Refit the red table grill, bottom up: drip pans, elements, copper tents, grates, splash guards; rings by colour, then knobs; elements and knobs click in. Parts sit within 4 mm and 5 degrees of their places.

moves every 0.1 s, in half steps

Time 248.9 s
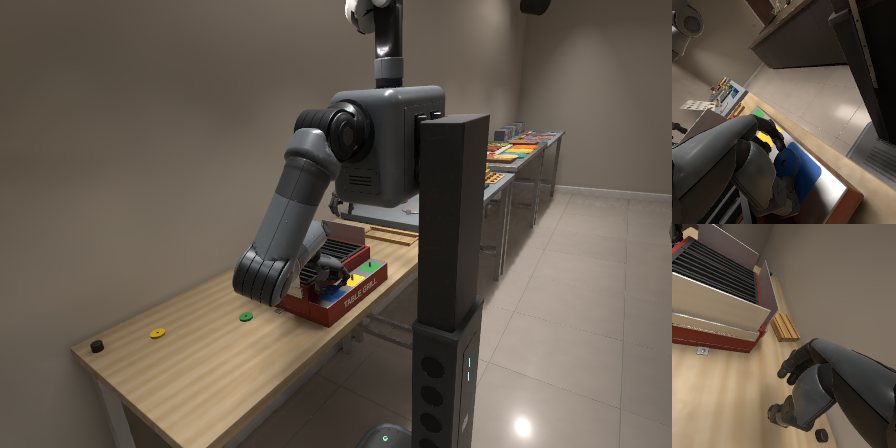C519 R503622633500600500405500468039t516519624i526574625m506575625r487540567e584564579 L491643503497600509421503439020t517479608i526429609m506456565r487459558e465576401

hold
hold
L500506500
L500512500
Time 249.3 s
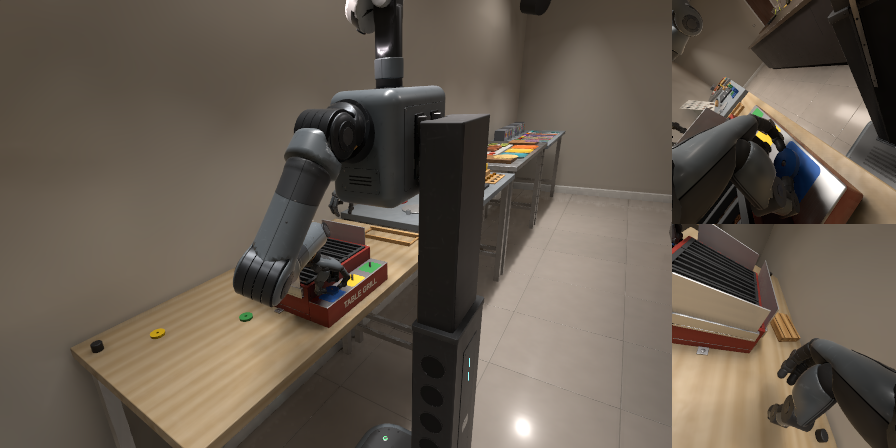C519 R503621633500600500405500468039t516519624i526574625m506575625r487540567e584564579 L491644503497600509421503439020t517479608i526429609m506456565r487459558e465576401

L500514500
L500512500
L500510500
L500508500
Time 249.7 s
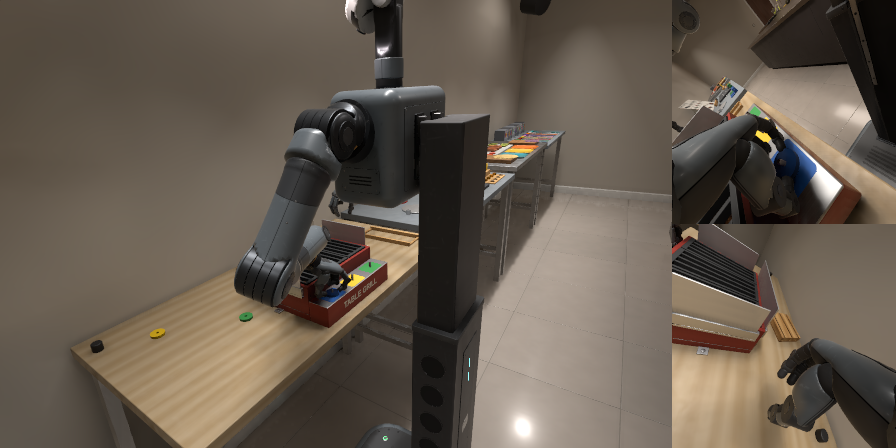C519 R503621633500600500405500468039t516519624i526574625m506575625r487540567e584564579 L491646503496600509421503439020t517479608i526429609m506456565r487458558e465576402

Lr500499501
L500502500t501498500i500503500m500500501r500500501
Lr500500502
Lt501498499m500500502
Lt501499499i500502499m500500501r500500501
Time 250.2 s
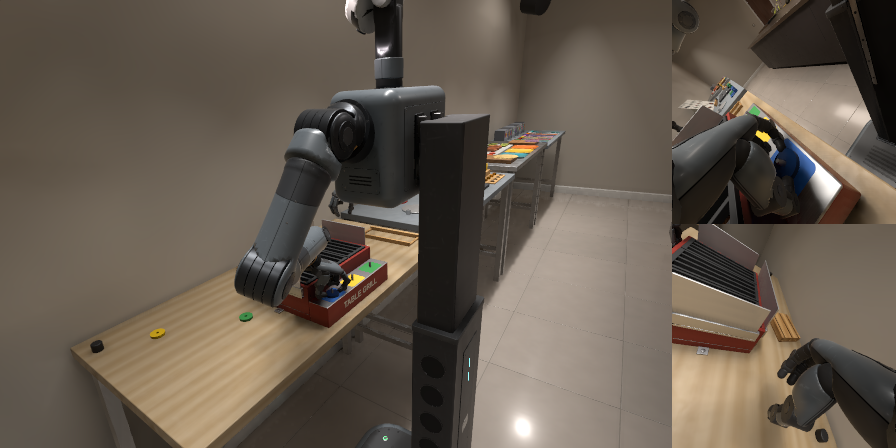C519 R503621633500600500405500468039t516519624i526574625m506575625r487540567e584564579 L491647503497600509421503439020t517480608i526429609m506456567r487458560e465576402

L500502500t500499500i500501500m500500499r500500499
L500504500t500501500i500499500m500500499
Li500499500
Lt500502500i500498500
Lt500503500i500497500
L500498500t500506501i501494501m500500501r500500501
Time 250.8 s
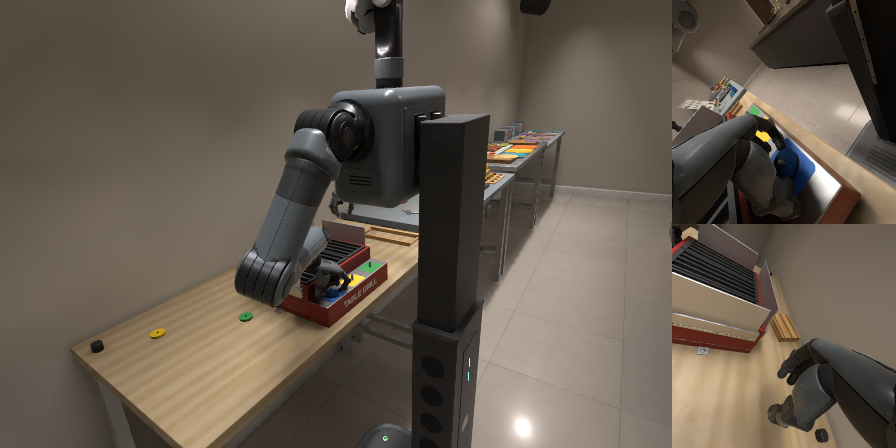C519 R503622633500600500405500468039t516519624i526574625m506575625r487540567e584564579 L491647503497600509421503439023t517481607i526427608m506456566r487458559e465576402

L498482499t500506501i501493501m500500505r500501505
L498460499t500503500i501496500m500500506r500501506
L497438500t500501500i500498500m500500506r500501507
L494422501i500500501m500500504
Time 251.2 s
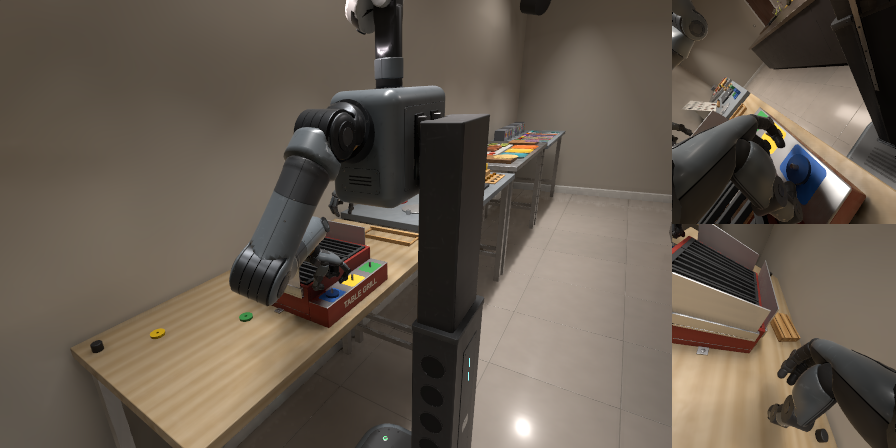C519 R503622633500600500405500468039t516519624i526574625m506575625r487540567e584564579 L491639503497600509421503439031t517486608i527421609m506456572r487460565e464575401

L486414499r500500502
L475412496500498500500i500501500e478478489
L464422495m500500501
L456434495500496500500
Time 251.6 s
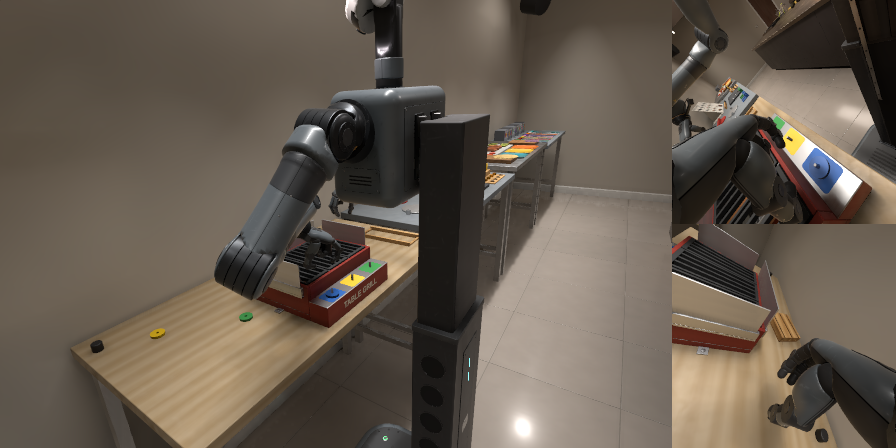C519 R503622633500600500405500468039t516519624i526574625m506575625r487540567e584564579 L486621503496600509421503438031t517486608i527422610m506456574r487460567e459570398

L443446493500494500500
L432458491500494500500
L423472490500492500500
L414484488500488500500
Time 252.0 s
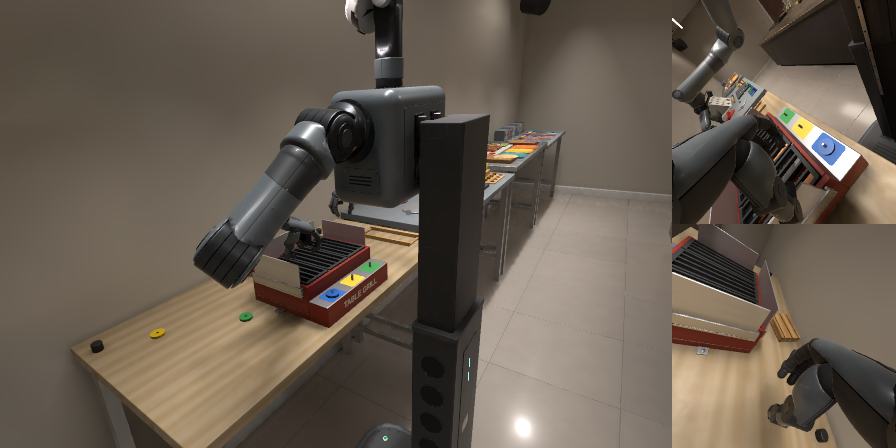C519 R503622633500600500405500468039t516519624i526574625m506575625r487540567e584564579 L470611501496600509425503434031t517486608i527422609m506456575r487460567e453562395

L405496487500484500500
L398506486500480500500
L394514486499478502500
L394520486499476502500
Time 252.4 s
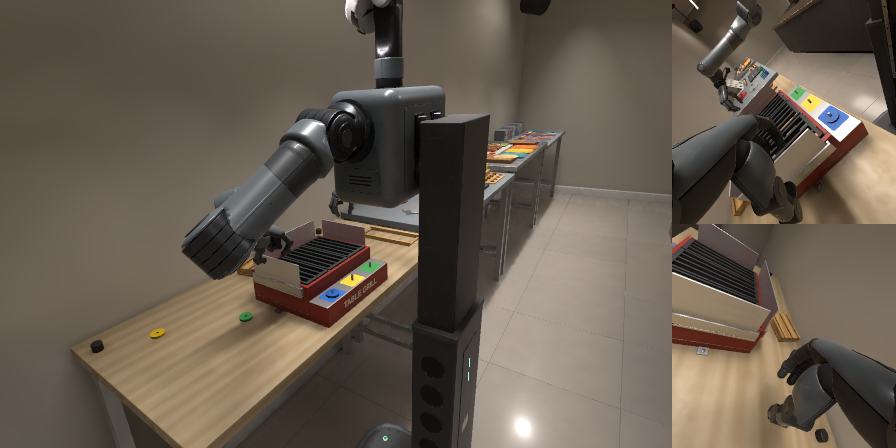C519 R503621633500600500405500468039t516519624i526574625m506575625r487540567e584564579 L450612498495600508434503425031t517486608i527422609m506456575r487460567e450556392

L395524487500472500500e502500497
L397524488500470500500
L396524485500468503500
L396524485500466503500
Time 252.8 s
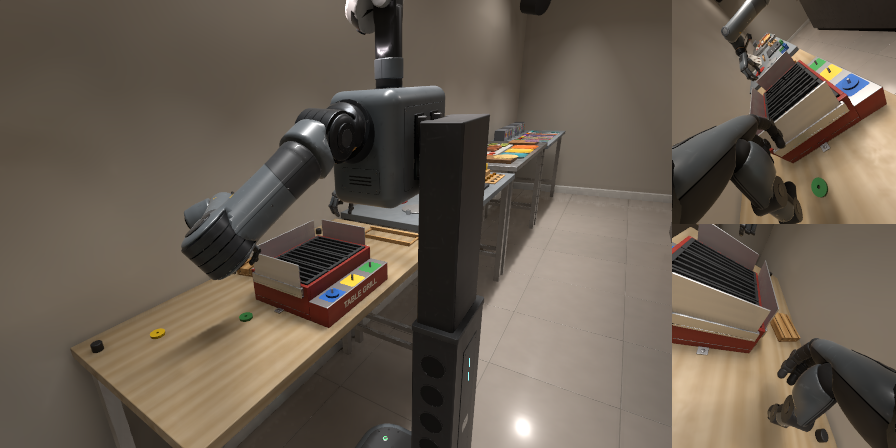C519 R503622633500600500405500468039t516519624i526574625m506575625r487540567e584564579 L428618496493600507452502412031t517486608i527422609m506456575r487460567e450556392

L398524486500464500500
L404522488500462500500
L408520489500462503500
L411520489500462503500
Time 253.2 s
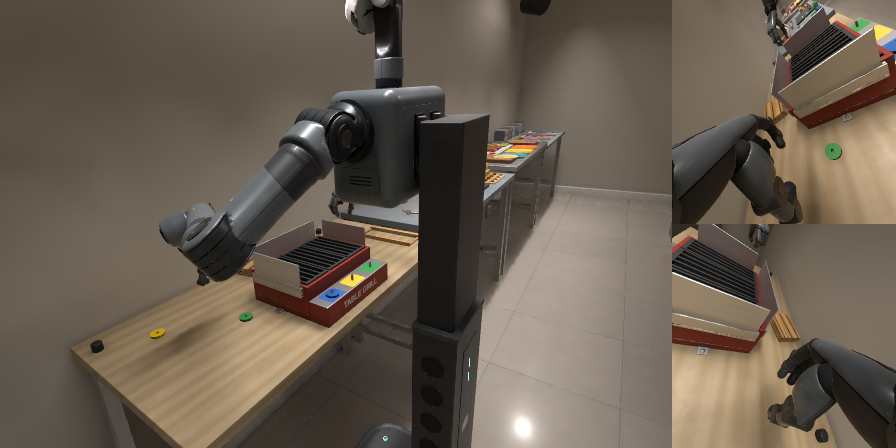C519 R503622633500600500405500468039t516519624i526574625m506575625r487540567e584564579 L404623492491600504481502402031t517486608i527422609m506456575r487460567e449558395

L417518491500462503500
L420518490500462503500
L424518491500462503500
L427518491499462502500
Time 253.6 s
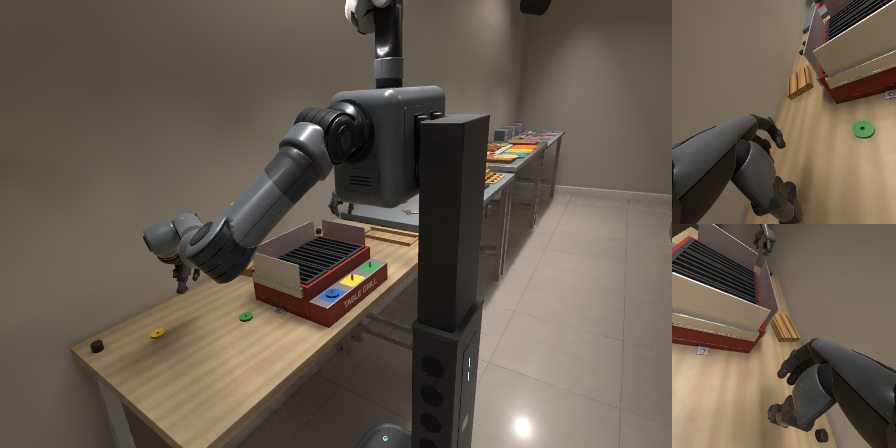C519 R503621633500600500405500468039t516519624i526574625m506575625r487540567e584564579 L387627490489599501509502400031t517486608i527422609m506456575r487460567e448561399

L429518492499462502500
L432518491500462503500
L435522494500462503500
L438530493499462502500
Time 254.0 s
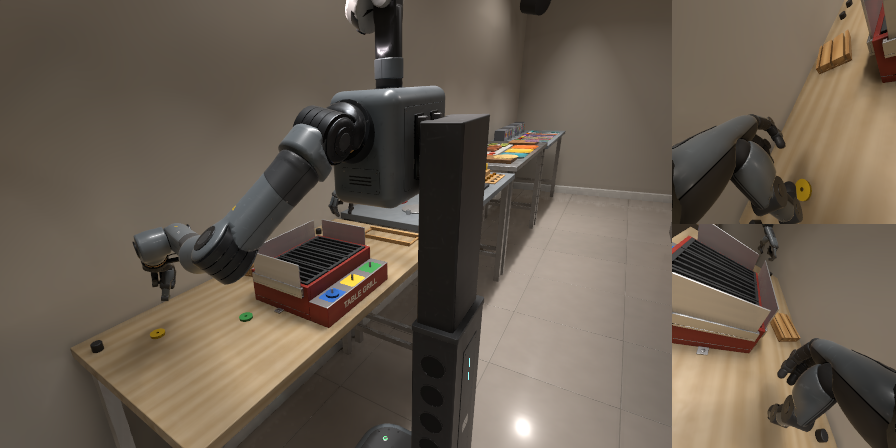C519 R503621633500600500405500468039t516519624i526574625m506575625r487540567e584564579 L374631488489599498533502406031t517486608i527422609m506456575r487460567e447565406

L439540495499464502500
L442550494500466503500
L452564497500470503500
L464576498499476502500
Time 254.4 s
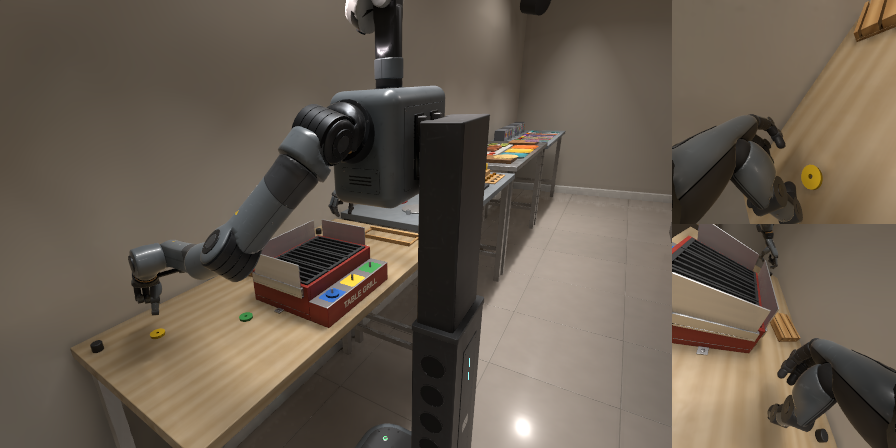C519 R503621633500600500405500468039t516519624i526574625m506575625r487540567e584564579 L360644487490599495558502418031t517486608i527422609m506456575r487460567e447570417

L478572499499484502500
L490558500
L499532502
L499510502
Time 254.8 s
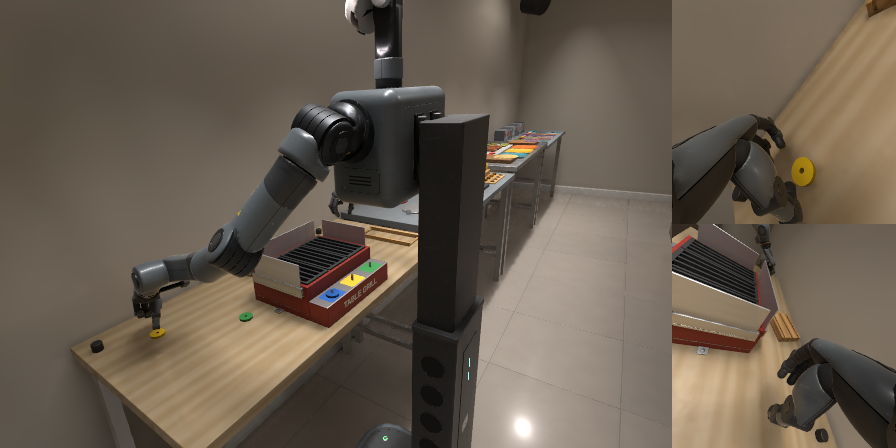C519 R503622633501600500405500468039t516519624i526574625m506575625r487540567e584564579 L358654487490599494562502421031t517486608i527422609m506456575r487460567e446573426

hold
hold
L502514501500498500500
L500532500
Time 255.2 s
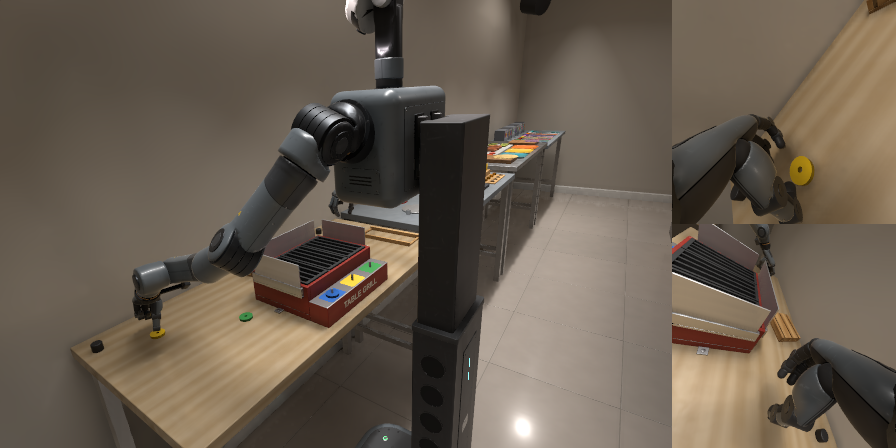C519 R503621633500600500405500468039t516519624i526574625m506575625r487540567e584564579 L358656487489599494562502422031t517486608i527422609m506456575r487460567e446573427

L500542500
L502542501
L503536500
L500524500
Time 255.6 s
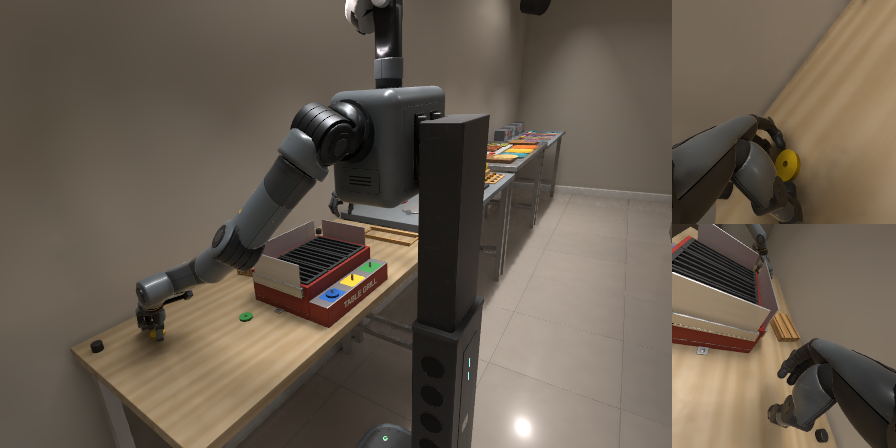C519 R503622633500600500405500468039t516519624i526574625m506575625r487540567e584564579 L358664487489599494562502422031t517486608i527422609m506456575r487460567e446573433

hold
L503504500t500499500
hold
Lt500497500i500503500
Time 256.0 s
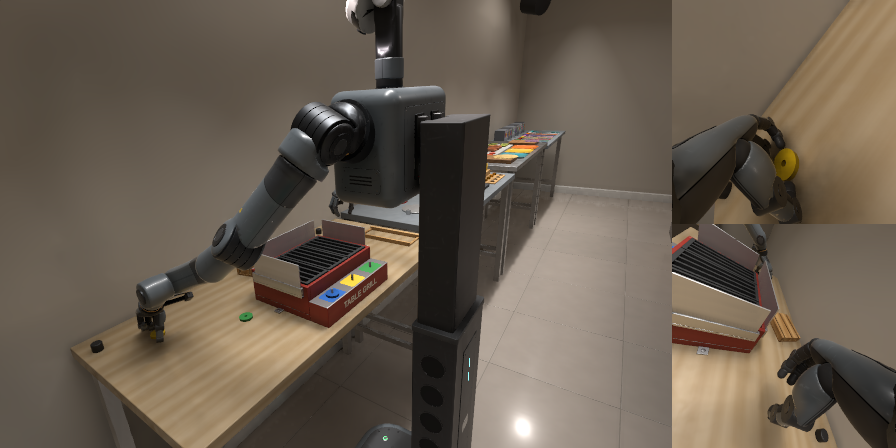C519 R503621633500600500405500468039t516519624i526574625m506575625r487540567e584564579 L358664487489599494562502422030t517486608i527422609m506456575r487460567e445573435

Lt500495500i499505500
hold
Lt500496500i499505500
Lt500497500i499505500
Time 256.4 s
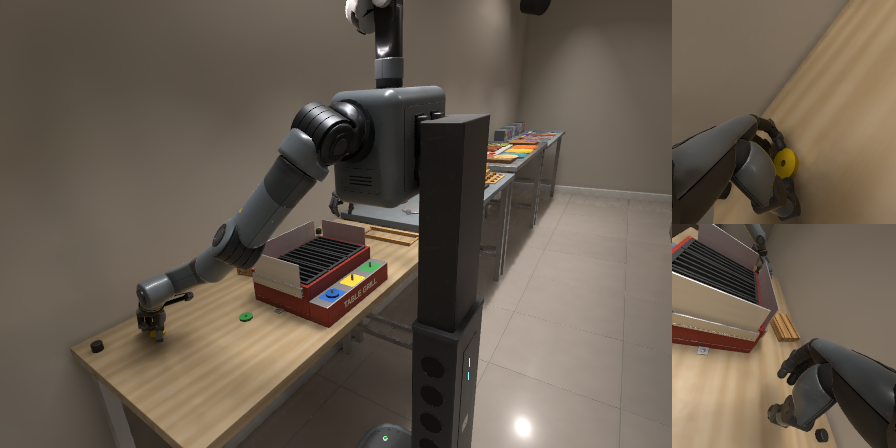C519 R503622633500600500405500468039t516519624i526574625m506575625r487540567e584564579 L358665487489599494562502422022t517481608i526427609m506456575r487460567e445573435

Lt500497500
Lt500500499i500501500
Lt501498499i500502499m500500497r500500497
hold
Lt501496499i500504499m500500497r500500497
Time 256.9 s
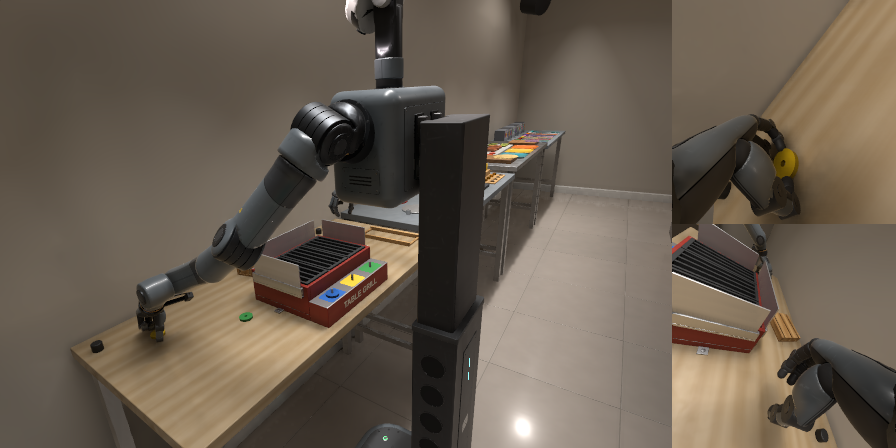C519 R503622633500600500405500468039t516519624i526574625m506575625r487540567e584564579 L358665487489599494562502422021t517480607i526428608m506456572r487460564e445573435

Lm500500497r500500497
Lt500497500m500500497r500500497
Lm500500497r500500497
Lm500500497r500500497
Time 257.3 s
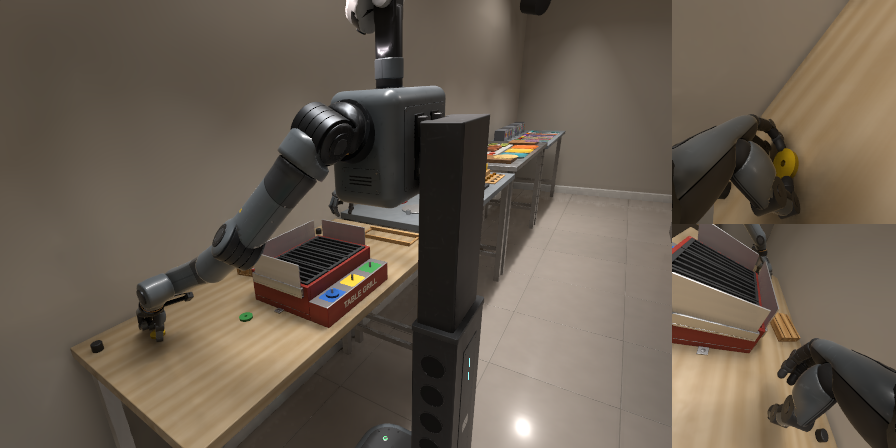C519 R503622633500600500405500468039t516519624i526574625m506575625r487540567e584564579 L358665487489599494562502422021t517480607i526428608m506456569r487459561e445573435

L498496499
L498490499m500500497r500499498
L498482499
L500478500
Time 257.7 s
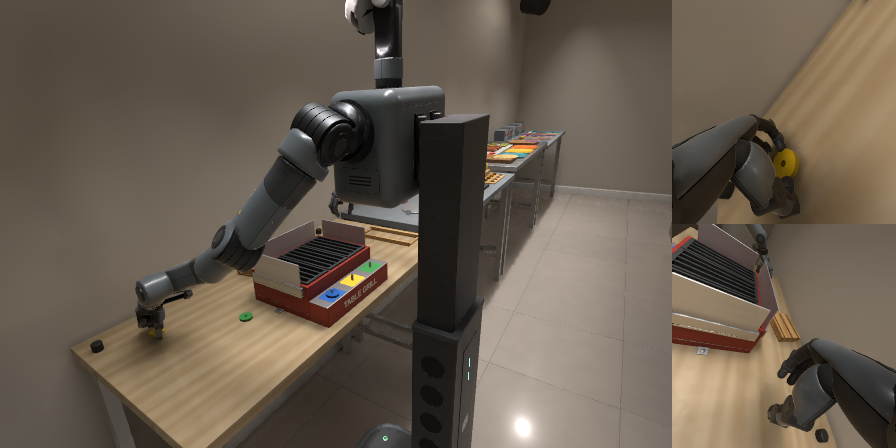C519 R503622633501600500405500468039t516519624i526574625m506575625r487540567e584564579 L358663487489599494562502422021t517480608i526429609m506456566r487459558e446573433

L500478500
L500480500
L500488500
hold
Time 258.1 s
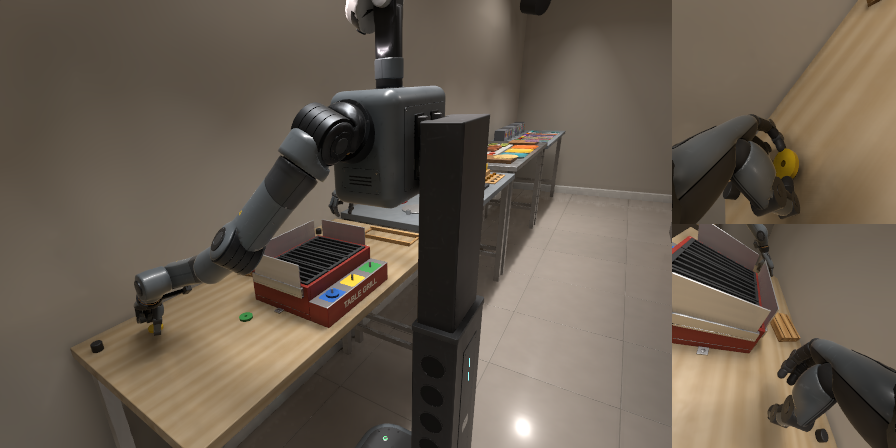C519 R503621633500600500405500468039t516519624i526574625m506575625r487540567e584564579 L358659487489599494562502422021t517480608i526429609m506456565r487459558e446574430

hold
L501476498
L504448501500502500500
L518422503502506501500
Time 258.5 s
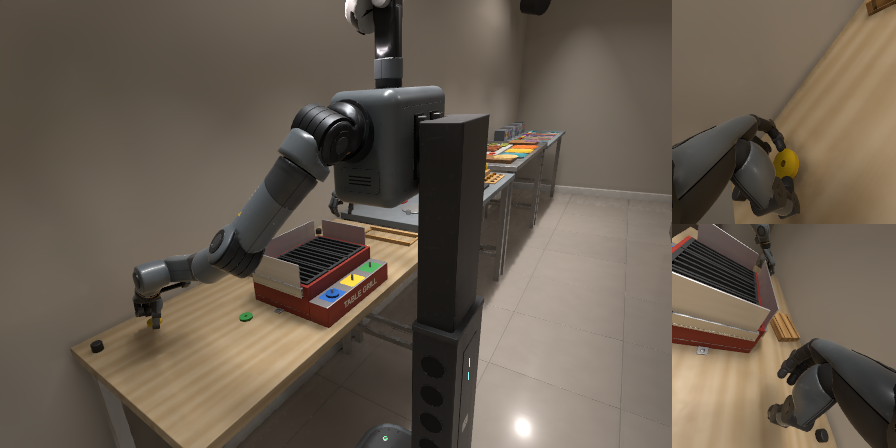C519 R503622633501600500405500468039t516519624i526574625m506575625r487540567e584564579 L359652487489599494561502421021t517480608i526429609m506456565r487459558e447573426

L532410507501510498500
L550412510500516500500
L565420516500522500500
L582434521498526499500
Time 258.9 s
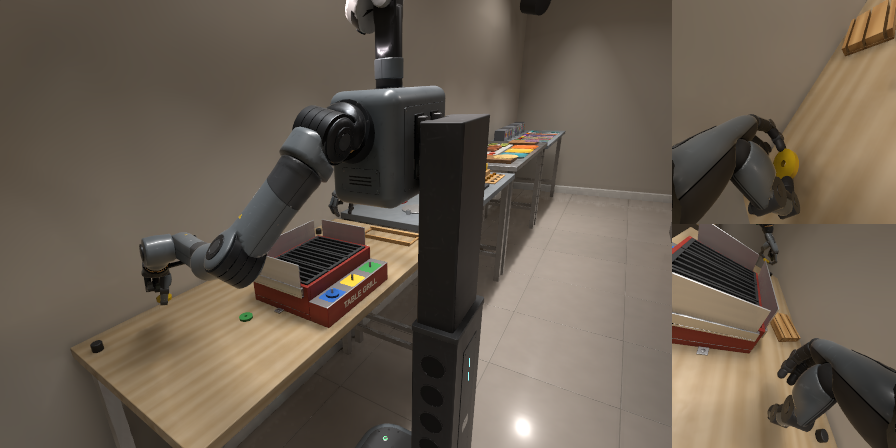C519 R503621633500600500405500468039t516519624i526574625m506575625r487540567e584564579 L371634490488599496551502414021t517480608i526429609m506456565r487459558e450571412

L589444524500530497500
L595456526500532497500
L600462527500534497500
L604470528500536497500
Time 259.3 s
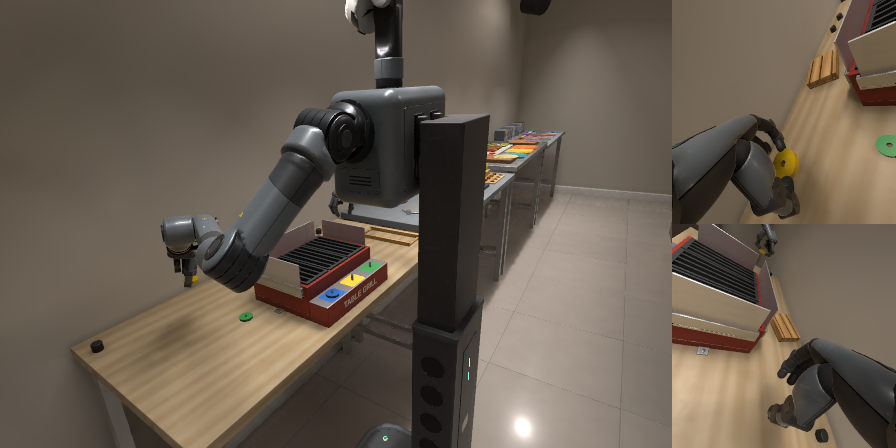C519 R503621633500600500405500468039t516519624i526574625m506575625r487540567e584564579 L391624495488599498529501404021t517480608i526429609m506456565r487459558e453568402

L605474526500536497500
L607476527498534499500
L606474529498534499500
L606474529500536497500
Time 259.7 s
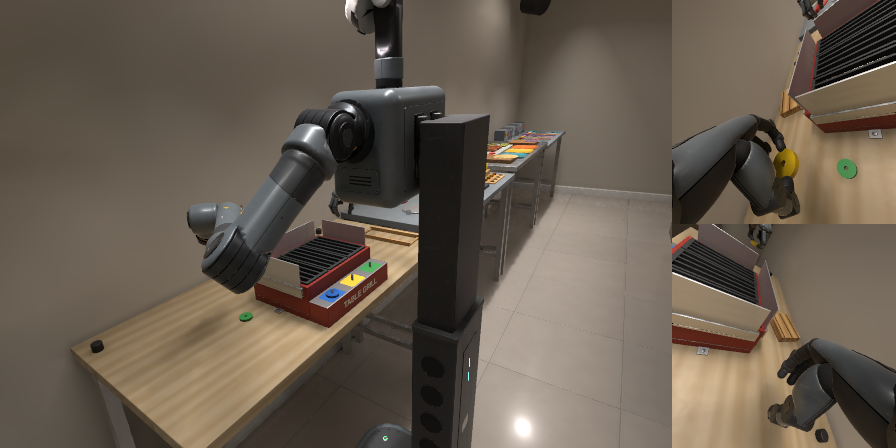C519 R503621633500600500405500468039t516519624i526574625m506575625r487540567e584564579 L414619501488599500504501400021t517480608i526429609m506456565r487459558e455565397

L604474528500536497500
L605474526500534497500
L604472528501534498500
L604474528500534500500
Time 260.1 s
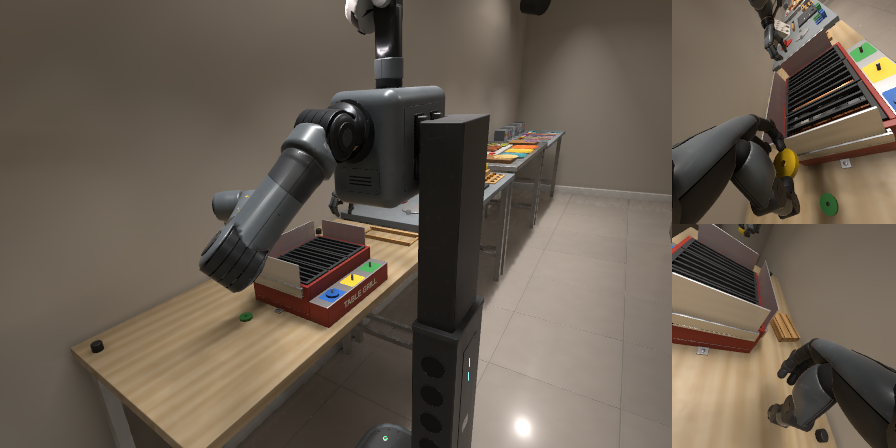C519 R503621633500600500405500468039t516519624i526574625m506575625r487540567e584564579 L436613507489599503479501402021t517480608i526429609m506456565r487459558e454564396

L604474528498534499500
L606474529498536499500
L606476529500536497500
L604482528500534497500
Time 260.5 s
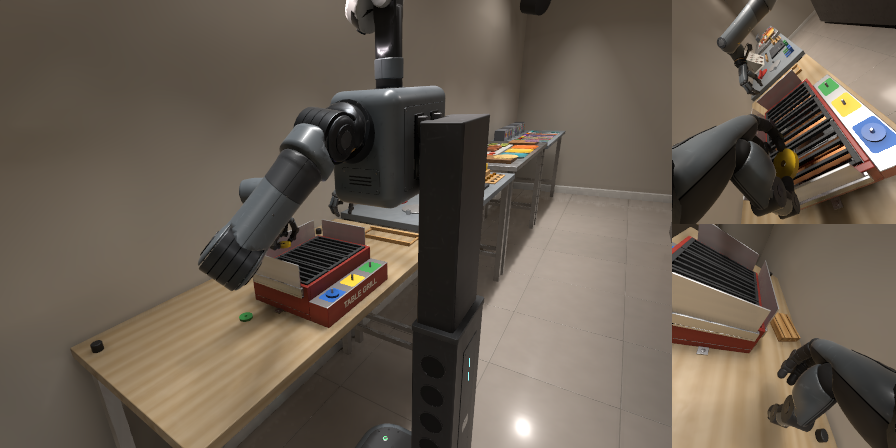C519 R503622633500600500405500468039t516519624i526574625m506575625r487540567e584564579 L456608512491599505457500410021t517480608i526429609m506456565r487459558e452566401

L604486528498534499500
L606492529500534500500e499530554
L606500529501534498500e504534558
L601512525500532497500e505532556
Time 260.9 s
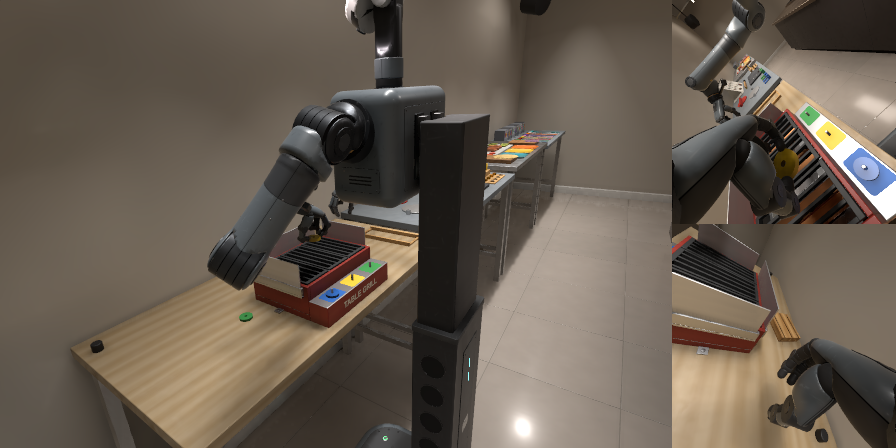C519 R503622633500600500405500468039t516519624i526574625m506575625r487540567e584564579 L482607519493599507433500425021t517480608i526429609m506456565r487459558e451572412

L595522523498530499500e507528558
L583536522500528500500e512526551
L574548521501526498500e518524543
L562560517501520498500
